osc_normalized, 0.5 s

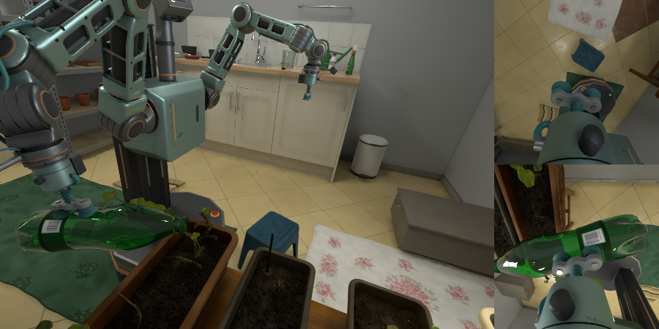R 265 -550 790, 18 5 -98, -94 -30 -18, 0. L 524 320 891, 0 0 -100, 0 -100 0, 40. Camera 669 -770 1088, -31 84 -45, 92 37 7

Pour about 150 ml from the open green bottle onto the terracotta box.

[-0.400, -0.032, -0.202, -0.004, 0.026, -0.259, 1.00, 0.000, 0.000, 0.000, 0.000, 0.000, 0.000, -1.00]
